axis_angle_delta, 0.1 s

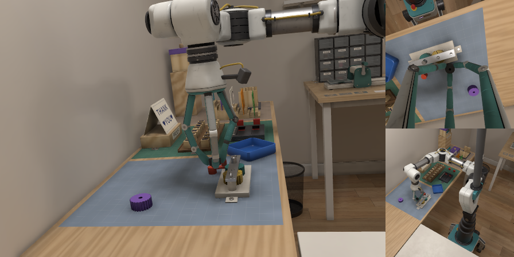R 473 139 73, 0 0 -100, 71 70 0, 20, tips 0 -16 199, 15 8 199, -13 8 199. Camera 339 811 311, 24 -94 -23, -97 -22 -12

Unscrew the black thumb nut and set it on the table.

position: 2.4 -1.0 -0.7; rotation: 0.00 -0.03 -1.00 13.0; gripper: 0.5; thumb: 0.0 1.3 -0.4; index: -1.8 -1.0 -0.7; middle: 1.7 -0.9 -0.7
